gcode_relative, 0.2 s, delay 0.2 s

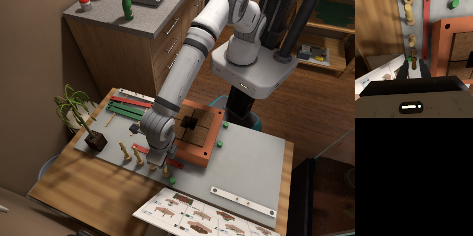R 701 146 144, -1 0 -100, -91 -41 0, 29. Camera 857 387 797, -39 -42 -82, -72 70 -1

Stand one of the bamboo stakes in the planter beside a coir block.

G91 G1 X0.0 Y0.0 Z0.0 A0.0 B0.0 C0.0 S0.0
